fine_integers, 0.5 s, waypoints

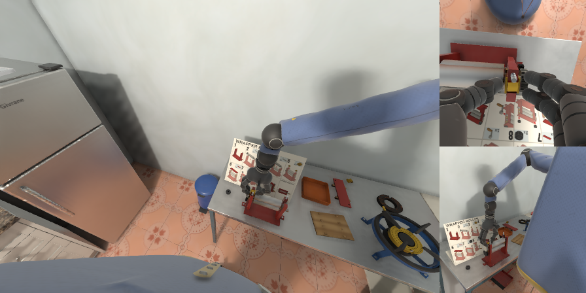R 546 17 183, -4 4 -100, -6 100 5, 30, tips 0 -27 176, 15 26 178, -15 26 178. Camera 133 28 871, 66 28 -70, 38 -92 0
54644,1700,18343,986,-31020,-705,3039,0,-2652,17586,1517,2646,17820,-1517,2628,17793

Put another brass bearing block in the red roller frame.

54734,1683,19466,981,-31017,-709,3600,0,-3066,17689,1517,2754,17816,-1517,2636,17787
